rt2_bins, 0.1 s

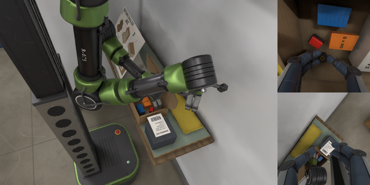R 361 -304 354, 14 0 -99, -70 -71 -10, 39, tips 0 -29 146, 12 28 147, -12 27 147. L 342 -82 62, 26 0 -97, -1 100 -1, 13, tips 0 15 144, 12 -15 146, -12 -15 146. Base. Camera 16 -600 885, 25 58 -77, 93 -37 2

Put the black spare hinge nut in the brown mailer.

0 128 128 128 128 128 128 175 128 128 128 128 128 128 128 128 128 130 128 125 128 128 128 255 128 129 128 128 127 128 128 127 128 128 128 128
